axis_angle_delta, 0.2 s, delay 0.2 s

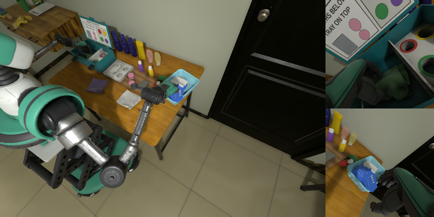R 423 -464 903, 15 0 -99, 99 0 15, 55, tips 15 11 124, 21 82 125, 4 82 125, -12 82 122, -27 85 109. L 604 372 753, 0 1 -100, -100 7 0, 34, tips 15 -23 124, 21 -73 125, 4 -73 125, -12 -73 122, -28 -75 109. Base. Camera 39 -700 1528, 42 30 -86, 48 -88 -7

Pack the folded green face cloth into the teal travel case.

right position: 0.0 0.0 0.0; gripper: 5.6; thumb: 0.0 -0.1 0.0; index: 0.0 0.0 0.0; ring: 0.0 0.0 0.0; little: 0.0 0.0 0.0
left position: 0.0 -0.1 -1.7; rotation: 0.59 -0.81 -0.01 0.1; gripper: 3.6; thumb: 0.0 0.2 0.0; index: 0.0 0.0 0.1; middle: 0.0 0.0 0.0; ring: 0.0 0.0 0.0; little: 0.0 0.0 0.0
base: 0.0 0.0 0.0
